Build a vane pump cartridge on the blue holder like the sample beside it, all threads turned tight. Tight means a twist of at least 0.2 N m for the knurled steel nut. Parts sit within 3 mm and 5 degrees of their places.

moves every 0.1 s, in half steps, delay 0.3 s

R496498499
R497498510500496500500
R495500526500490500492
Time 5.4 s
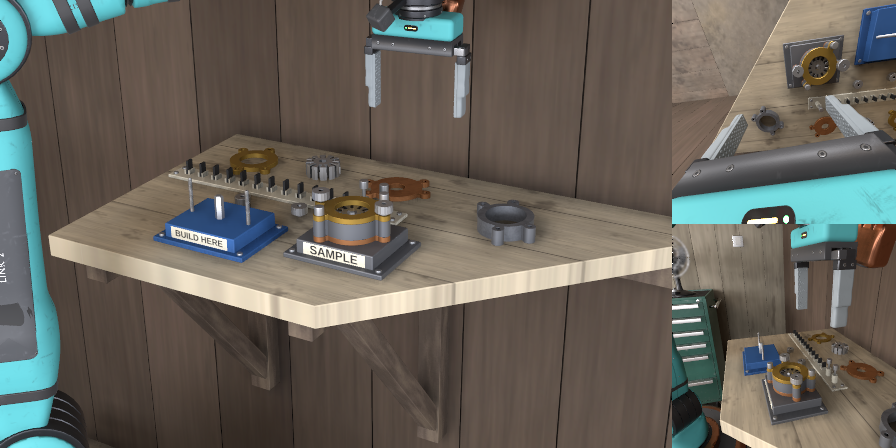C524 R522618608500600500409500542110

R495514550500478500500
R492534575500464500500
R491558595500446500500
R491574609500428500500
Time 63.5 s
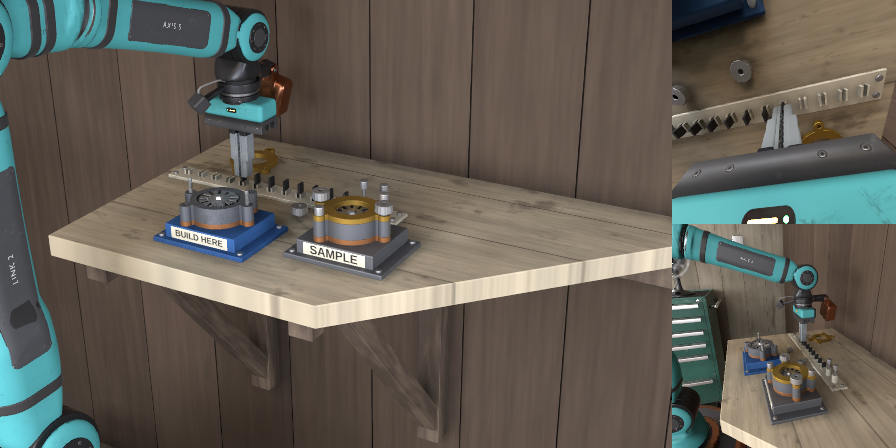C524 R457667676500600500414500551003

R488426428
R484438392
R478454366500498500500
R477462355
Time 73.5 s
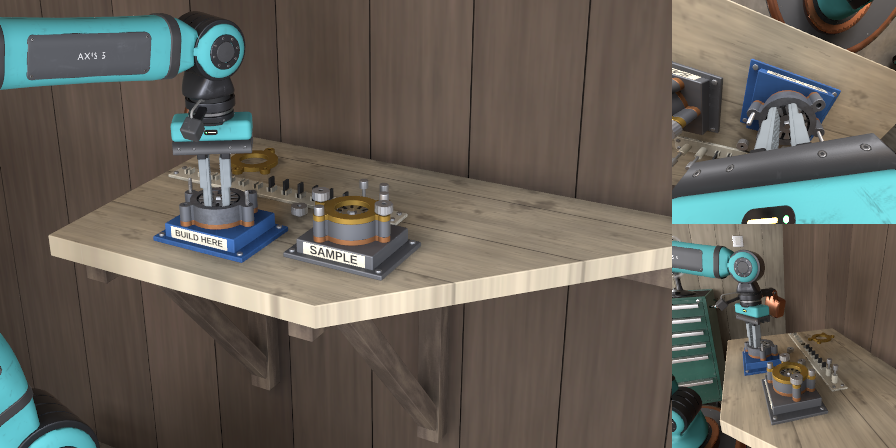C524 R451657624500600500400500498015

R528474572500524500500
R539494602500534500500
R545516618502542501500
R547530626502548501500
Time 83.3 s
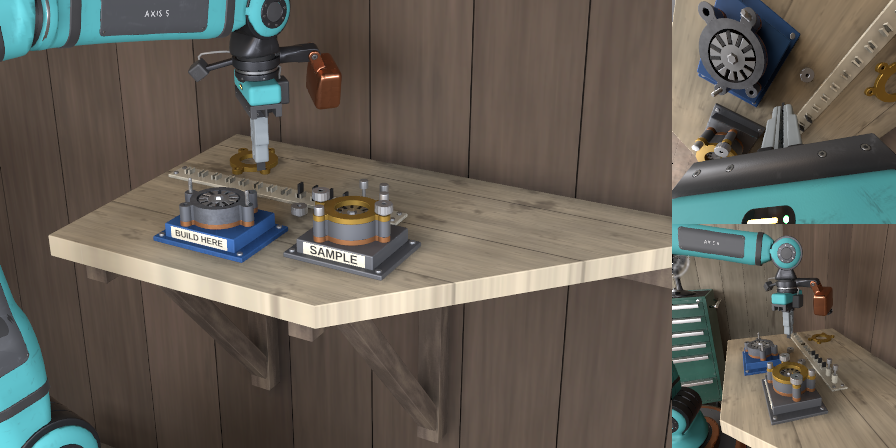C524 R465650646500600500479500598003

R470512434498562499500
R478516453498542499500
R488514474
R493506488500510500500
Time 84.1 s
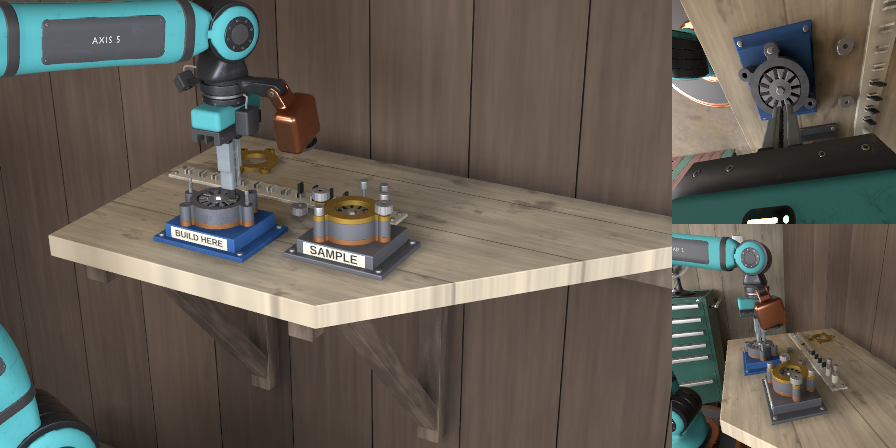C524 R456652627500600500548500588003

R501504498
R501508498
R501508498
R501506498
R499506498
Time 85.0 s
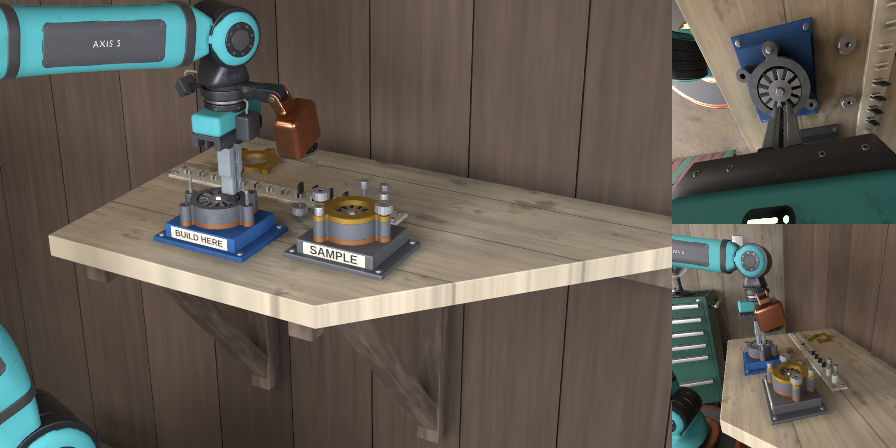C524 R456654627500600500548500588003

R498512499
R498508499
R501504498
hold
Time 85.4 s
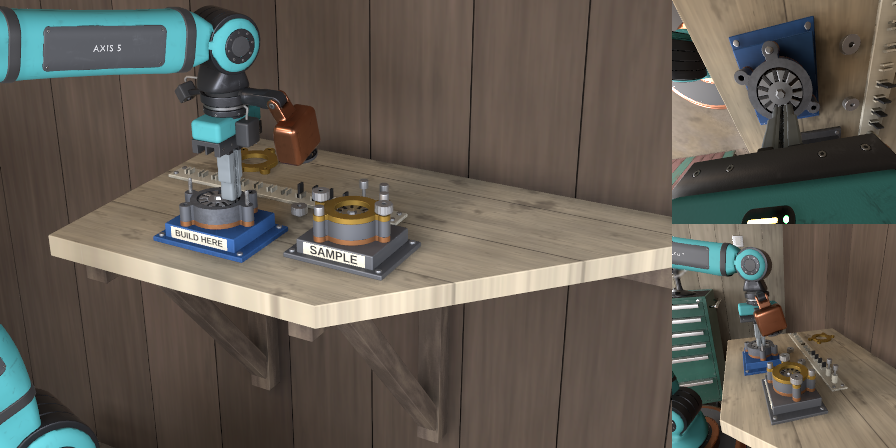C524 R456656627500600500548500588003

hold
hold
R499498498500500500512
hold
hold
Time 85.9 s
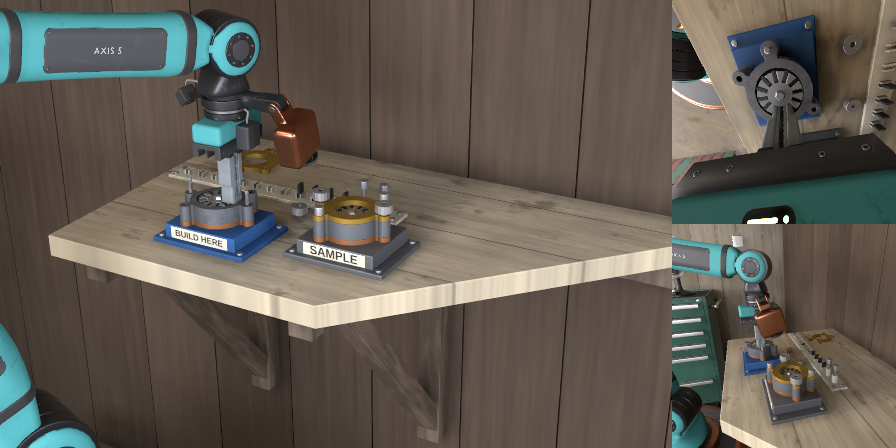C524 R456657627500600500548500588003

hold
R501494502500496500500
R507480512500484500500
R517468527500466500500
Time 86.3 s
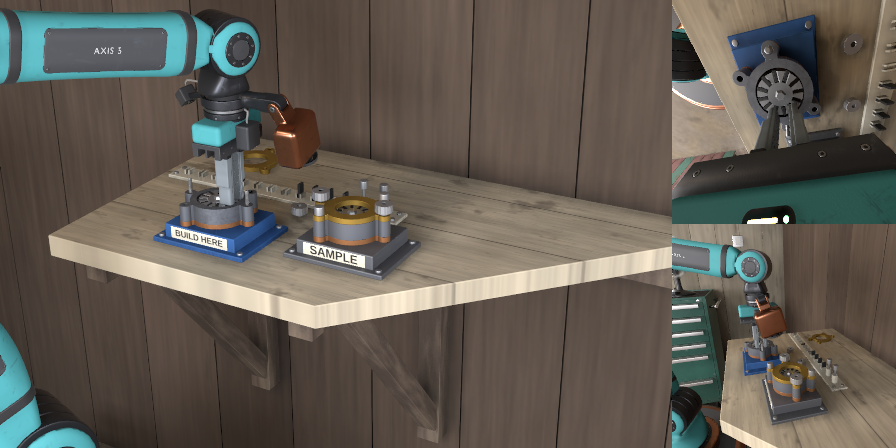C524 R456657627500600500548500588015

R534468551500442500500
R548480569500422500500
R553494579500408500500
R553504579500402500500
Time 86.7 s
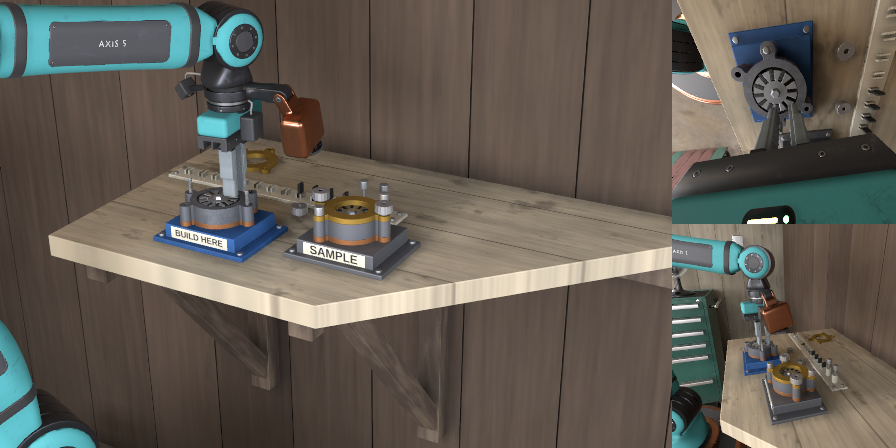C524 R458654630500600500538500593015

R550510576502400501500
R551514574502400501500
R551520574502400501500
R551528574500402500500
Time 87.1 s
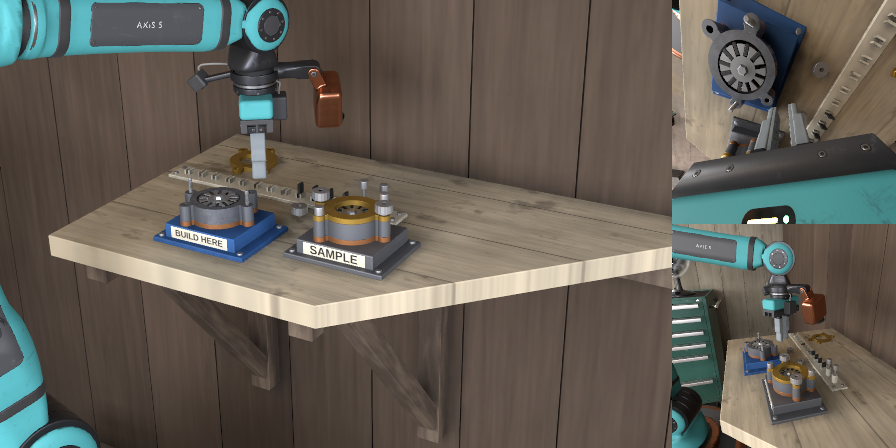C524 R467653642500600499486501599015

R547542573500410500500
R539552562502422501500
R526556540502446501500
R513548520502470499500
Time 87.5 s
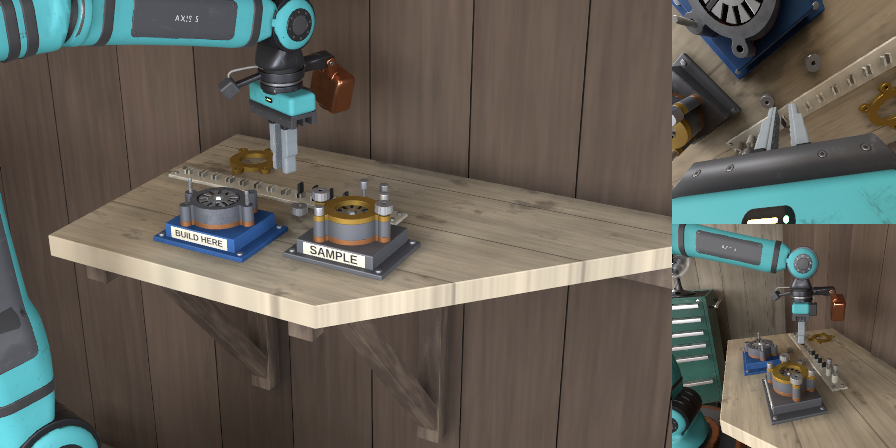C524 R476657655500600499434500575015

R503528505
R498512499
R498502499500500500500
hold
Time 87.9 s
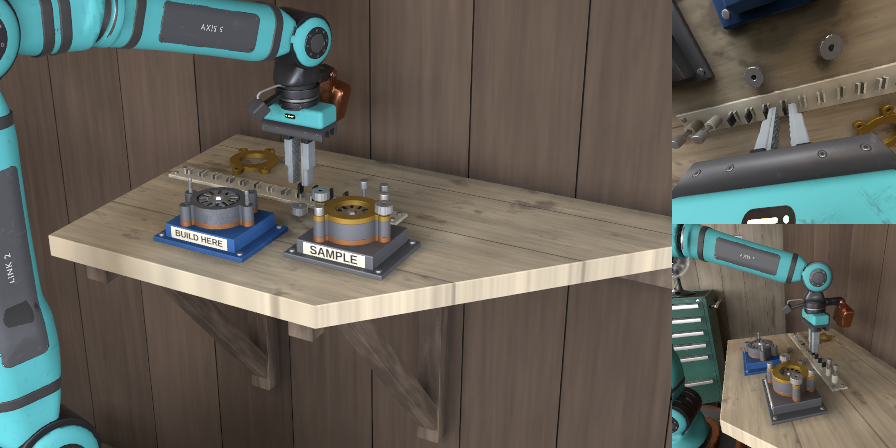C524 R480666662500600500414500551015

hold
R499498498500500500485
hold
hold
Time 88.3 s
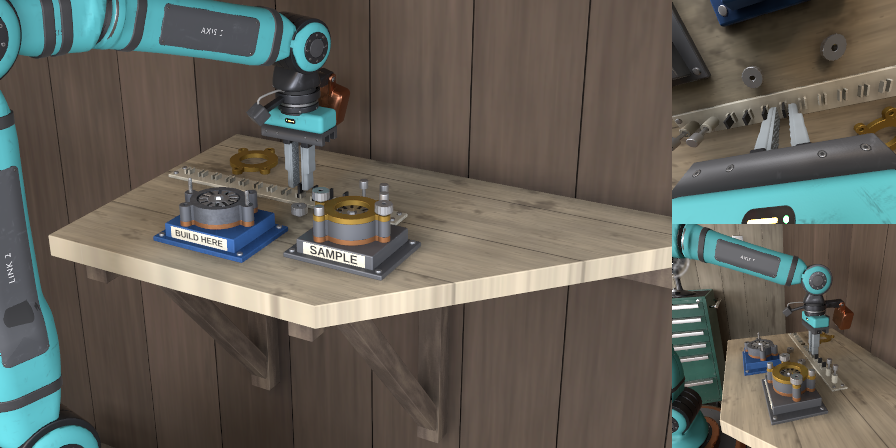C524 R480667662500600500414500551015

hold
R498496499
R498482499
R498460499
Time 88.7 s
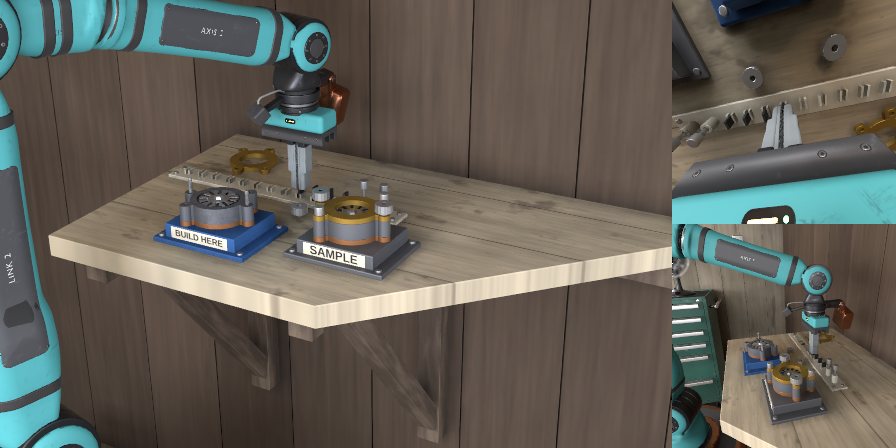C524 R480667662500600500414500551003

R492432490500514500500
R482408474500534500500
R463408446500560500500
R443426420500580500500
R429456402500592500500
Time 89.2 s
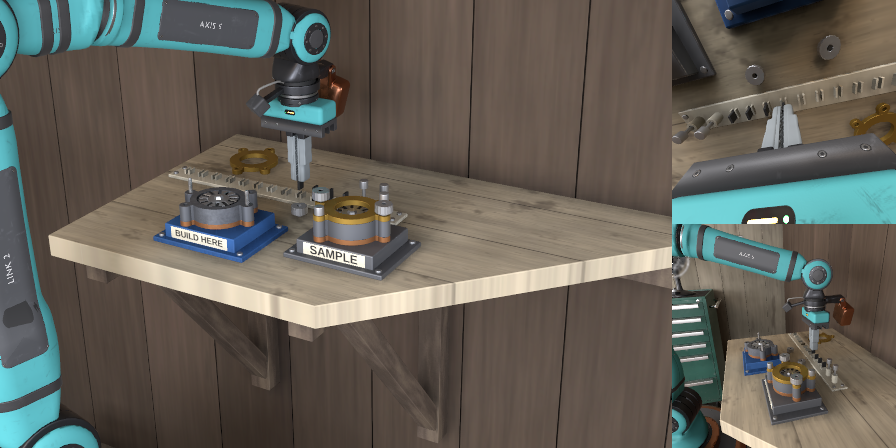C524 R480662662500600500415500552003

R423478394500596500500
R425494395500590500500
R430504400498582499500
R441512418498562499500
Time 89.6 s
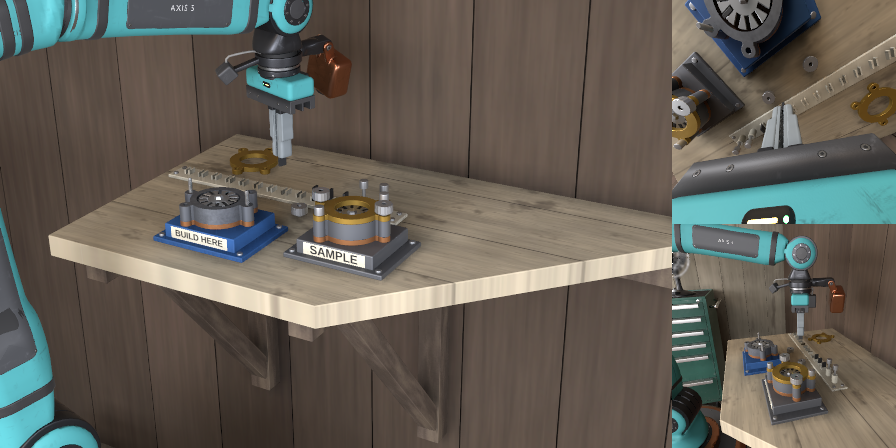C524 R472649651500600500443500582003

R456520439498544499500
R473518464500524500500
R486512482500512500500
hold
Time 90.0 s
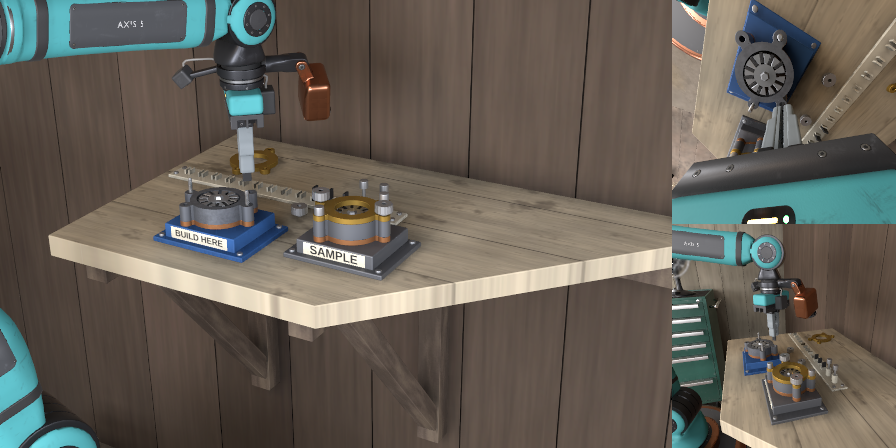C524 R460650634500600500488500599003

hold
hold
R501498498
R501502498
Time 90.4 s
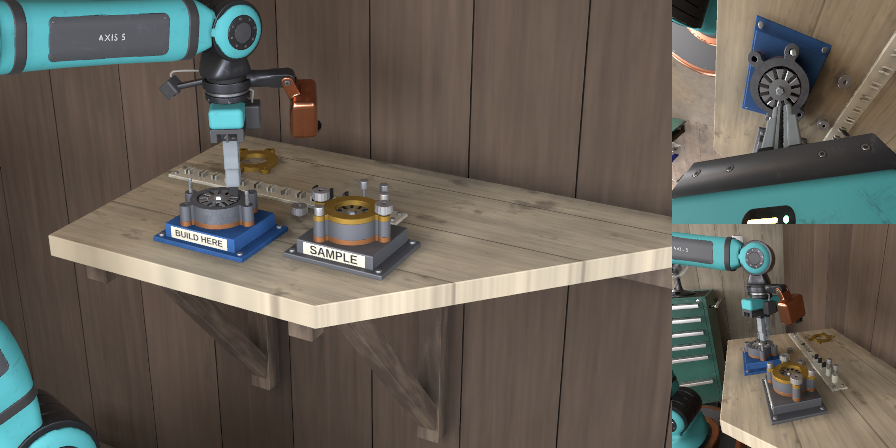C524 R457652630500600500499500600003

R501508498
R501508498
R501506498
R501504498
R499508498
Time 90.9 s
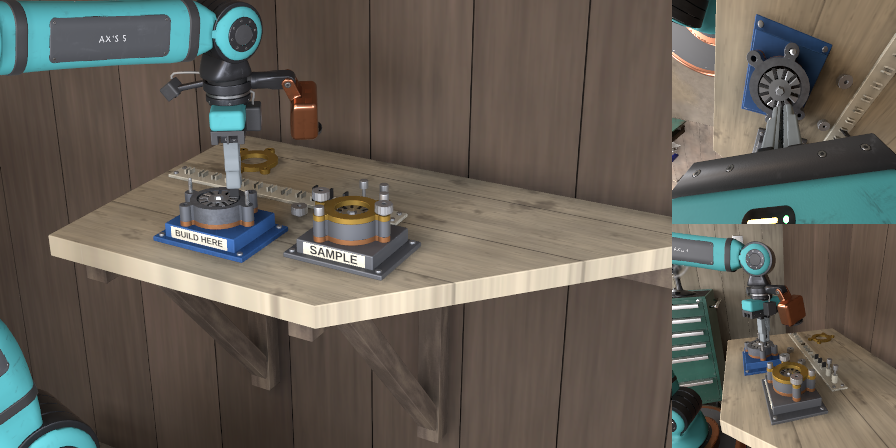C524 R457653630500600500499500600003

R499510498
R499512498
R499512498
R499512498
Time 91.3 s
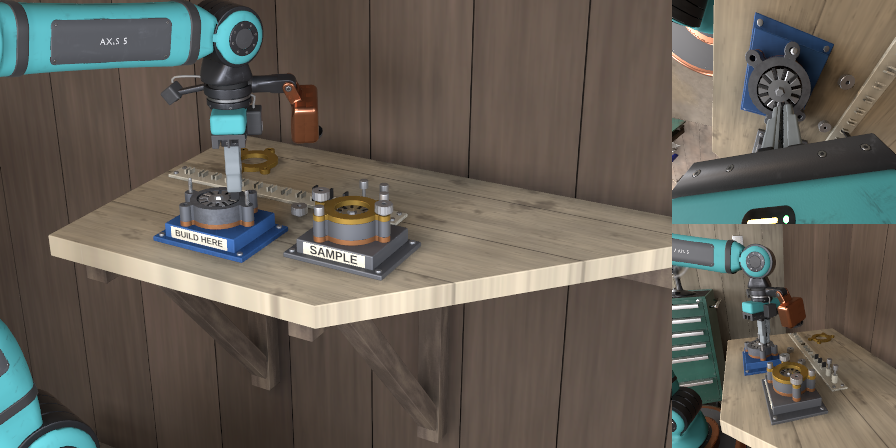C524 R457655630500600500499500600003

R499510498
hold
hold
hold
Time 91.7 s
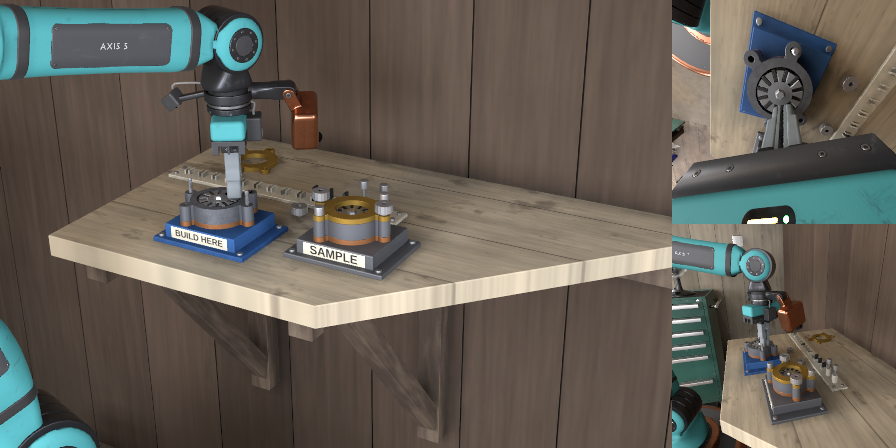C524 R457657630500600500499500600003

R498498499500500500512
hold
hold
R501498498
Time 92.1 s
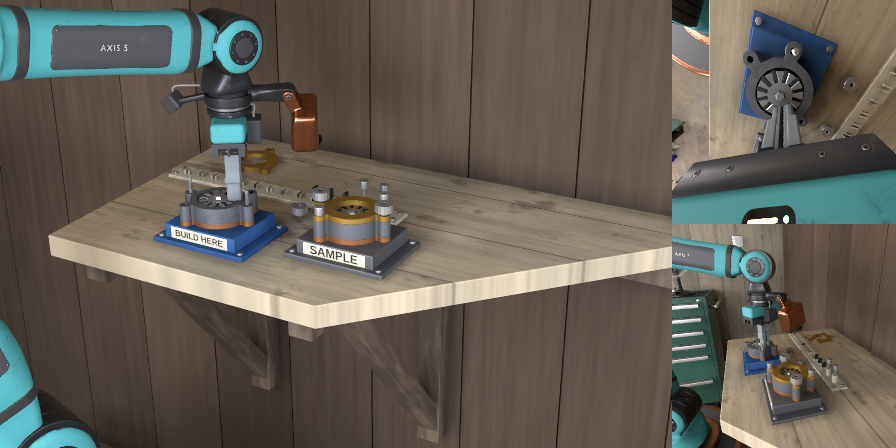C524 R457657630500600500499500600003

R501496498
R507486504500494500500
R515470514500484500500
R536468537500466500500
R557474559500446500500
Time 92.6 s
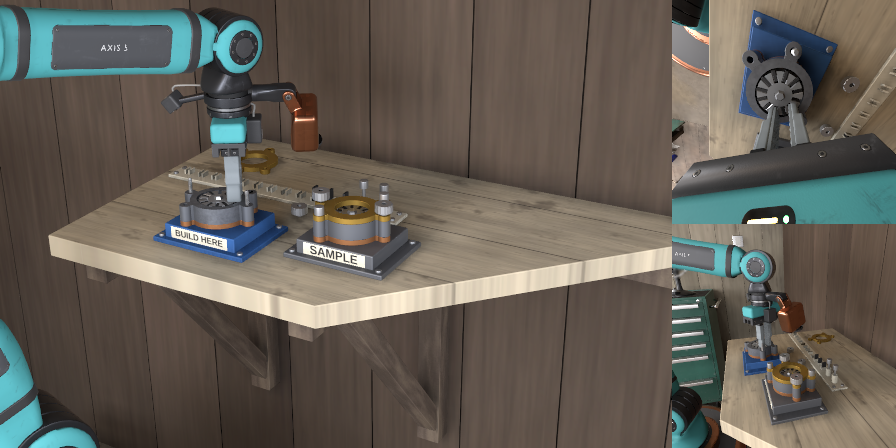C524 R457657630500600500499500600015

R577492577500426500500
R587506586500414500500
R588520588500408500500
R586530587500406500500
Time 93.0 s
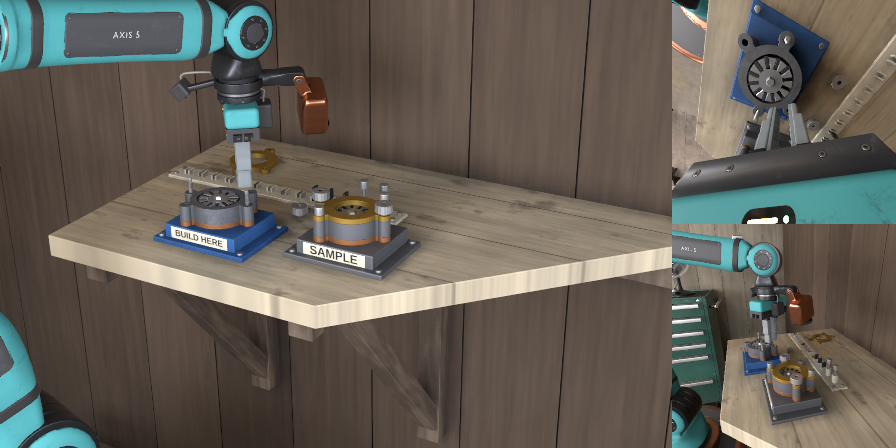C524 R462653635500600500483500598015

R577542577502416501500
R565552565502432501500
R542554542502454501500
R523552523501474498500
